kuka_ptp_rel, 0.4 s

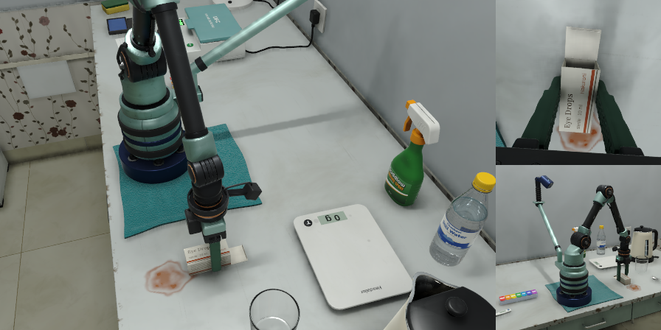R joints -11 28 126 27 101, 330 61 20, -1 0 -100, 100 0 -1, 38. Camera 810 -18 712, -70 22 -68, 29 96 0

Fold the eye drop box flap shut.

PTP_REL {A1 -0.26, A2 -0.87, A3 -0.17, A4 1.04, A5 0.26}
GRIP(35.4)
